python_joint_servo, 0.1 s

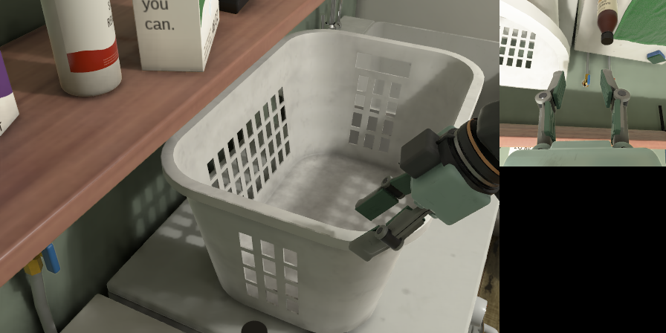R joints -4 117 168 154 2 -80 -11, 880 59 321, 60 7 -79, -22 97 -9, 47. Torso joints 502. Base. Camera 788 507 730, 37 -71 -60, -89 -46 -1
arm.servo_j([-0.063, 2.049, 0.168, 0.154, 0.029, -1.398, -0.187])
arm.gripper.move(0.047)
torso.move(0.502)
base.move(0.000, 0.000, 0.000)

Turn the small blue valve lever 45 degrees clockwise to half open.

arm.servo_j([-0.164, 2.016, 0.154, 0.141, -0.088, -1.224, 0.059])
arm.gripper.move(0.033)
